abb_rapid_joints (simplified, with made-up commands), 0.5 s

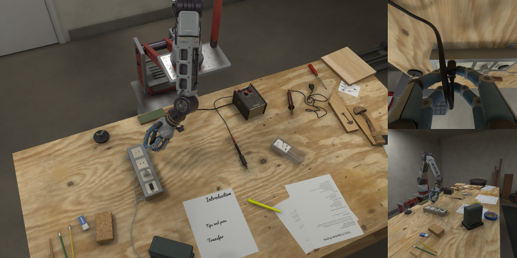R joints 24 31 110 -62 41 25, 747 -368 103, -1 -63 -77, 100 0 -1, 10, tips 18 -13 146, 18 13 146, -18 5 145, -18 -5 145. Torso joints 436. Camera 1566 -579 1380, -52 26 -81, 40 92 4
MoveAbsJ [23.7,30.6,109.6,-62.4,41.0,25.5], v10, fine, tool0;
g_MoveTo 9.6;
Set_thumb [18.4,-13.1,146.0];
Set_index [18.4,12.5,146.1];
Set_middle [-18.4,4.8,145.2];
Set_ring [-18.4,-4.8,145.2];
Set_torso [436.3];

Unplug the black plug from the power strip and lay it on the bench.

MoveAbsJ [28.3,34.1,102.0,-16.6,39.9,-16.3], v400, fine, tool0;
g_MoveTo 0.0;
Set_thumb [18.3,24.9,119.9];
Set_index [18.4,-38.1,102.0];
Set_middle [-18.4,-41.9,101.0];
Set_ring [-18.4,42.0,101.0];
